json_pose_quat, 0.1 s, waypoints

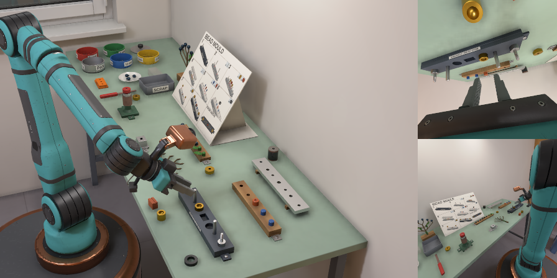R 413 -323 103, 79 1 -62, -1 100 0, 29. Camera 130 -1571 1050, 23 82 -52, 97 -26 1
{"arm": {"position": [0.413, -0.323, 0.103], "rotation": [0.437, -0.005, 0.900, 0.003], "gripper": 0.029}}

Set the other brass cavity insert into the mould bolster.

{"arm": {"position": [0.342, -0.320, 0.088], "rotation": [0.436, 0.025, 0.899, -0.011], "gripper": 0.040}}
